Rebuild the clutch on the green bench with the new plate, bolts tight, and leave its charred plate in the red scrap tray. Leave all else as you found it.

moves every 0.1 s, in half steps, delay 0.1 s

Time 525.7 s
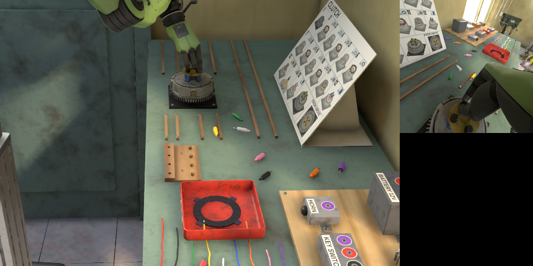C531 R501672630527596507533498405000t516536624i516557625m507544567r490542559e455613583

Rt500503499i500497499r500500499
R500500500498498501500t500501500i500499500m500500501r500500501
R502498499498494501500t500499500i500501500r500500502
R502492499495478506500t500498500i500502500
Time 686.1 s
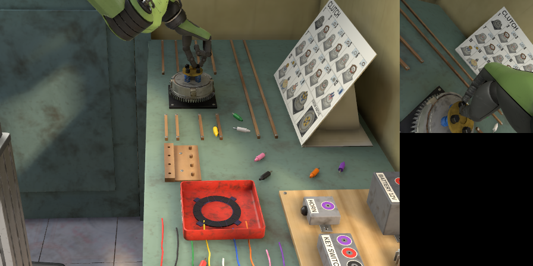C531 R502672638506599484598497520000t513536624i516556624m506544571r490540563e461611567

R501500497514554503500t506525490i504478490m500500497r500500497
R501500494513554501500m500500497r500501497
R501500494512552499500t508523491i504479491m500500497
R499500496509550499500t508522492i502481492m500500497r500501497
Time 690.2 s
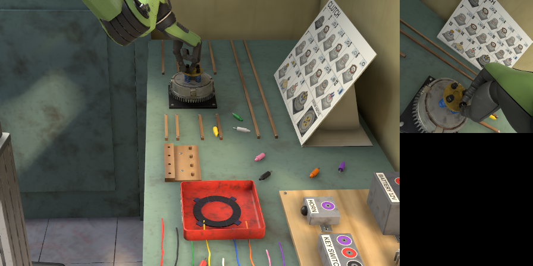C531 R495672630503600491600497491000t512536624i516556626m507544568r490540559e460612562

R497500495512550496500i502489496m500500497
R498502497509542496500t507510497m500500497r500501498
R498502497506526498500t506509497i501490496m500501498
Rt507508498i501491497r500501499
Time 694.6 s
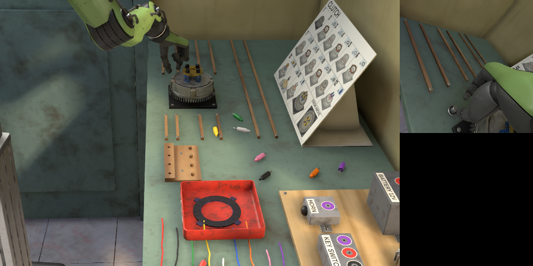C531 R483686657505600501572496569009t515530625i515564626m506543574r490540566e450618569

hold
R500500500500500500500
hold
hold
R499504498
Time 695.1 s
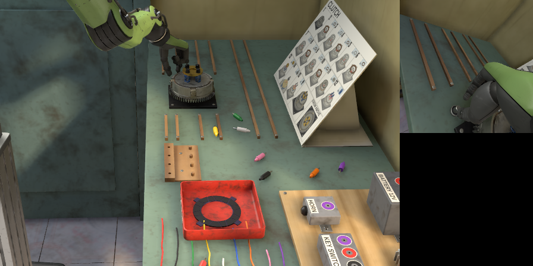C531 R483687657505600501571495570009t515530625i515564626m506543574r490540566e450619569

R499506498
R499512498
R497514499501498502500
R497516499
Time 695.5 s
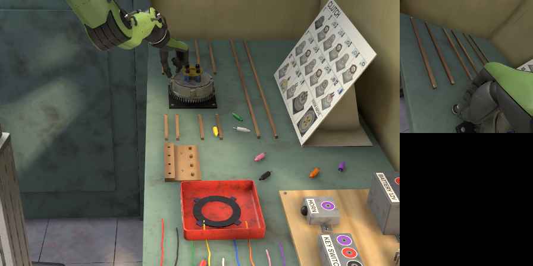C531 R483689657504600502571496570009t515530625i515564626m506543574r490540566e449619570

R500518500
R501514502
R500512500498500501500
hold
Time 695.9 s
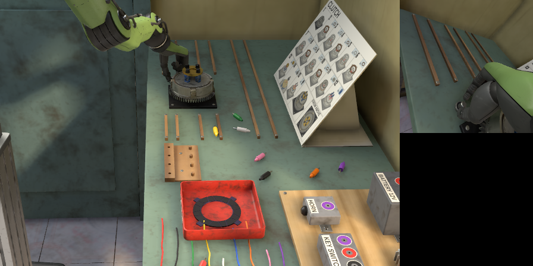C531 R483692657504600502571496571009t515530625i515564626m506543574r490540566e448619571

hold
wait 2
Rt500506500i501494500
Rt500505499i501495499m500500499
Rt500509497i501491497m500500497r500501498
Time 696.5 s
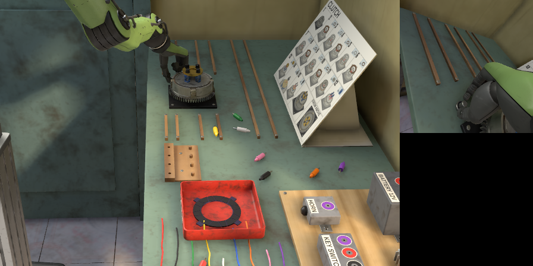C531 R483692657503600501571497571007t515531625i515563626m506543574r490540566e448620571

Rt500502499i500497499m500500499r500501500
Rt501505499i501495499r500500499
Rt501509498i501491498m500500497r500500497
Rt501511497i502489497
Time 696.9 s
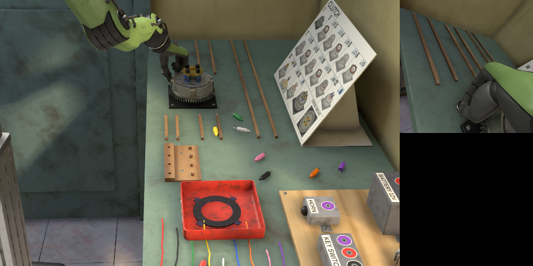C531 R483692657503600501571497571002t515534624i516558625m506543573r490541565e448620571

Rm500500497r500500497
R500498500m500500497r500500497
R500494500i501491497m500500497
R500486500502502499500t501507498i501493498m500500497r500501497
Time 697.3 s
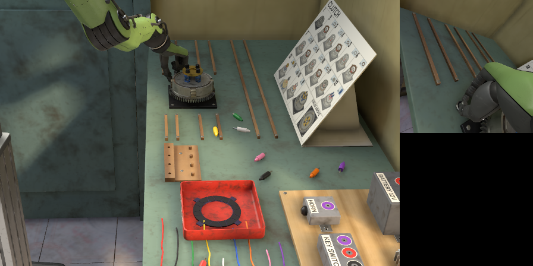C531 R483692657503600501571497571000t515535624i517557625m506544569r490541561e448619571

R500474500502506499500t501504499i500497499m500500497
R501458497500512500500m500500499r500501499
R503432493499524503500
R506412488499538503500t500504499m500500501r500500501
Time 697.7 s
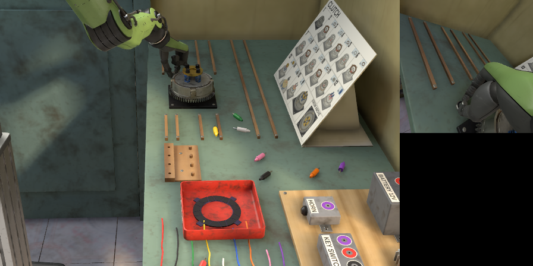C531 R483687657503600502574496568001t515535624i516558626m506544566r490542558e450619569

R510410483499544503500
R515422475499546503500
R524440461498550501500
R534456447498552497500t501505499i501495498m500500501
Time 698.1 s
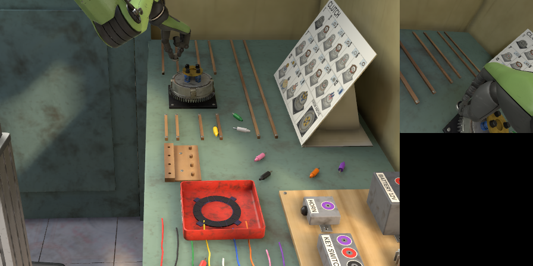C531 R485668653502600501592498540001t515535624i516558626m506544567r490542559e457614567

R544472433497554495500t501506499i501494498
R546482426497556492500t501507498i501493498m500500499
R540490435497550492500t501508498i501492498r500501499
R530498452498540494500m500500497r500501498
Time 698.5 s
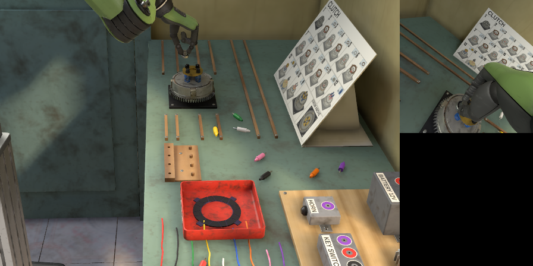C531 R494663639506600498600494502001t515535624i516558625m506544567r490542559e462610565

R518506473499526498500t501506498i501493498m500501498
R508514487500516500500t500504499i500496499m500501500
R502514496501508502500i500497499m500500502r500499501
R502512499t500503499m500499503r500499503
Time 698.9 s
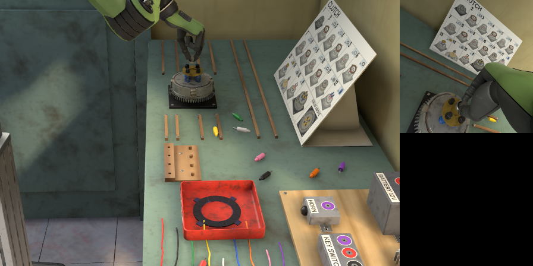C531 R498664634507600497599493485001t515535624i516558626m506545565r490543557e462610565

R500506500t501502499i501498499m500499503
Rm500500503r500499503
Ri500498499m500500503
Rt500505499i500496499m500500501
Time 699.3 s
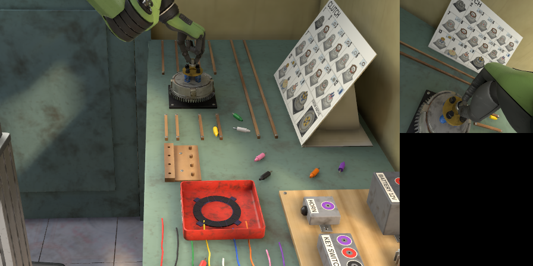C531 R498666634506600497598494484002t515534624i516558625m506544569r490541561e462610565

Ri500495499
R500502500498502501500m500500498r500501499
R498504501498504501500
R498504501
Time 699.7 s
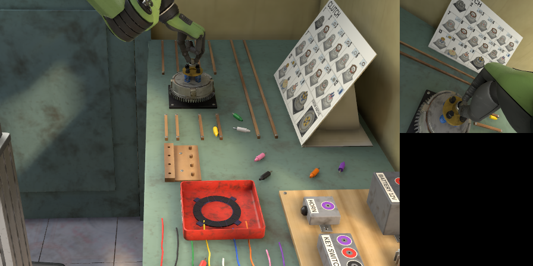C531 R498666634505600497598494483001t515534624i516558626m507544569r490541561e461611566

R498506501501502502500
R500510500
R500514500
R500512500501498502500t501504499i501496499
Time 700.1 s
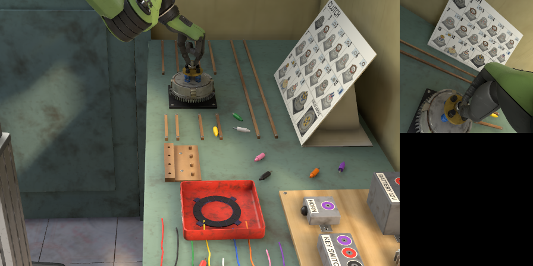C531 R498668634504600497598495482001t515534624i516558626m507544568r490542561e460611567

R500510500t501503499i501497499m500500501
R499508498r500499501
R499506498t500502500i500498499
Rt500503499i500496498m500500501
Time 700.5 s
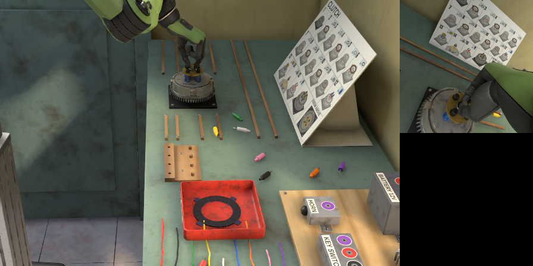C531 R498670634504600497598496482001t515535624i516558626m507544569r490541561e460612566

Rt500504499i500495498
Rm500500499
Rt500506499i501492498m500500498r500501499
Ri501493498r500501498
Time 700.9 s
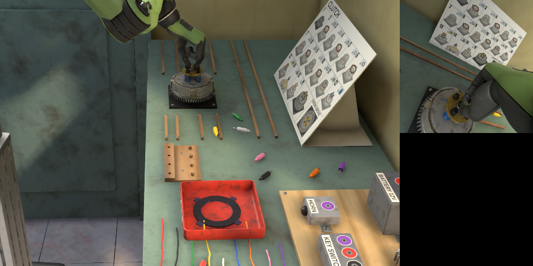C531 R498670634504600497598496482001t515535624i516558625m507544570r490541562e460612566

Rt500502499i500498499m500500501r500500499
Rt500499500i500501500r500499501
Rt500497500i500502500
Rt500496500i500503500
Rt500495500i499504500
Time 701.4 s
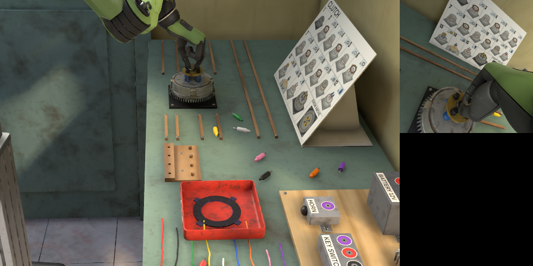C531 R498670634504600497598496482002t515535624i516560625m507544570r490541561e460612566

Rt500495500
hold
Rt501496500i500502500
Ri500502500
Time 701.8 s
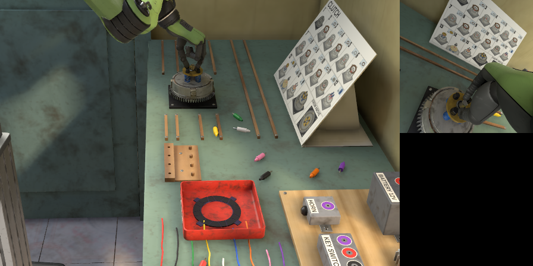C531 R498670634504600497598496483008t514530624i515563625m507544570r490541562e460612566

Ri500502500
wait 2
R500494500t502499501
R500490500499500498500
R500482500
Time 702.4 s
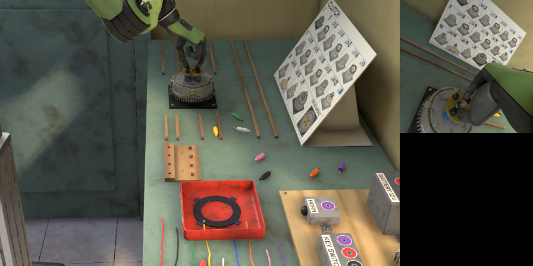C531 R498670634504600497598496482012t515527624i515565625m507544570r490541562e460612566

R498474501498500497500t500501500m500500501r500500501
R498466501496500498500t499501500m500500502r500500503
R499462503495500496500r500500503
R499464503493502497500m499500502r500500503
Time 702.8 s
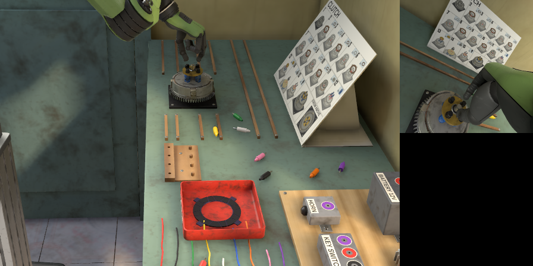C531 R498664634506600495598493483011t516528624i515565625m507544571r490540563e461610566

R500470500m499500502
R500484500497500499500
Rm500500502
hold
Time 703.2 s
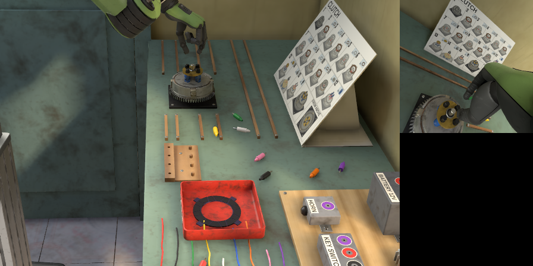C531 R498659634507599492598491482011t515528624i515565625m506544574r490540566e463609568

R499500498500500500500
R497500499t500496500i500505500
R488494494t500487500i500513500
R478490486499498498500t500480500i500520500
R465482478499496498500t500478500i500522500
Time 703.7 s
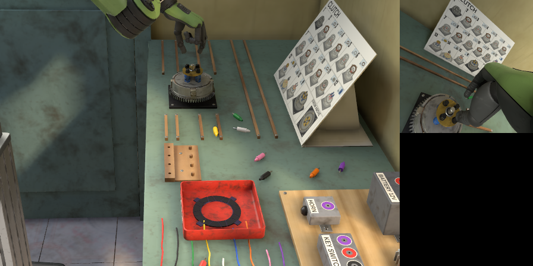C531 R496659633507599492598491483023t515521625i516574625m506544574r490540566e463609567

R453478471499494498500
R439472462502494499500i500507500
R430468456502492499500
R435468460503492501500
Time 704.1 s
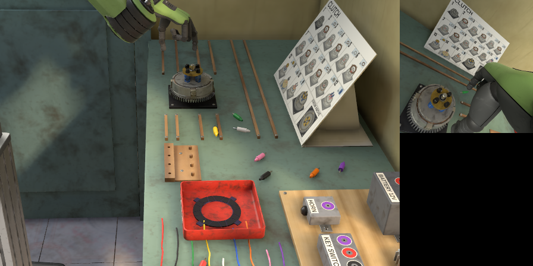C531 R484653625509599494599490488051t515502625i515592626m506544574r490540566e464608557

R444474465501494502500
R459482475501496502500
R470488484501498502500
R483494493
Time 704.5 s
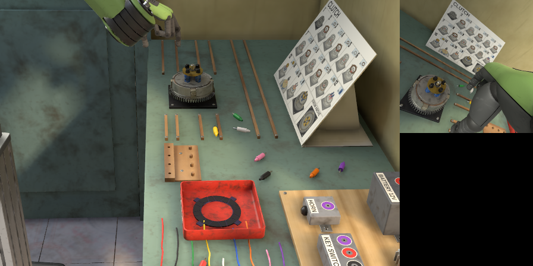C531 R476648620509600495599491491051t515502625i515592626m506544574r490540566e464608552

hold
hold
hold
hold
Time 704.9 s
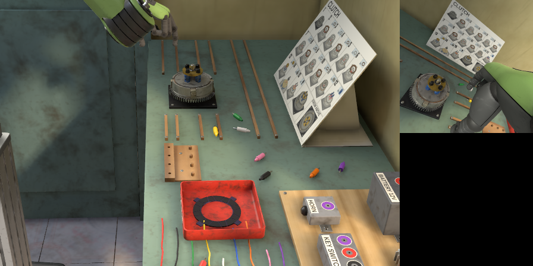C531 R474648619508600495599491491051t515502625i515592626m506544574r490540566e463608552

hold
hold
hold
hold
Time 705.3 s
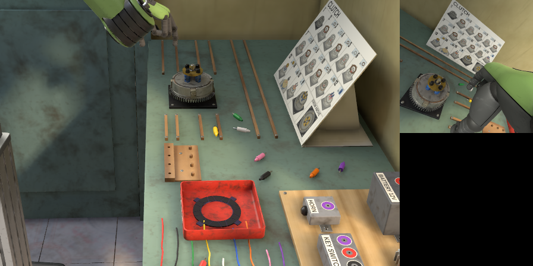C531 R474648619508600495599492491051t515502625i515592626m506544574r490540566e463608552

hold
hold
hold
hold
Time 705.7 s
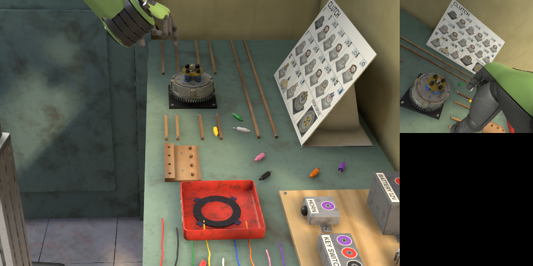C531 R474648619508600495599492491051t515502625i515592626m506544574r490540566e463608552

done
